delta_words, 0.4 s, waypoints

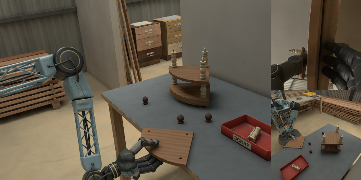R 15 680 967, 88 -12 45, 11 99 6, 28, tips 0 -25 174, 30 25 178, 0 26 177, -30 25 178. Base. Camera 684, -4 39 92, 99 10 0

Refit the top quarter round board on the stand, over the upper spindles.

R right 1 cw 1 close 9t500504502i500493500m500494501r500492501 B500500500
